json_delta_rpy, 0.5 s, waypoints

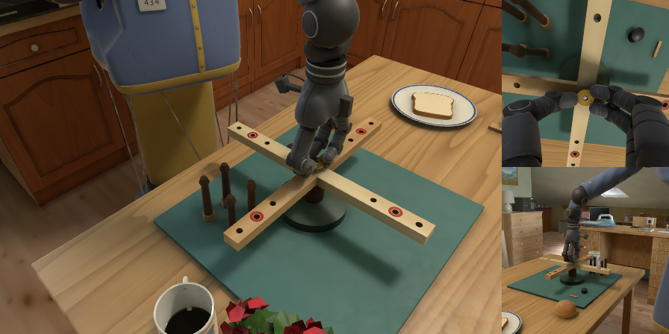R 716 108 126, -1 2 -100, -48 88 2, 17, tips 0 -23 159, 15 16 160, -15 17 160. Camera 1164 -199 577, -70 28 -65, 39 92 -2

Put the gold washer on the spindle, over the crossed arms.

{"arm": {"position": {"x": 0.0, "y": -1.3, "z": -6.8}, "grip": 0.01, "thumb": {"thumb_x": 0.0, "thumb_y": 1.7, "thumb_z": -0.9}, "index": {"index_x": 0.0, "index_y": -1.9, "index_z": -1.0}, "middle": {"middle_x": 0.0, "middle_y": -1.6, "middle_z": -0.4}}}
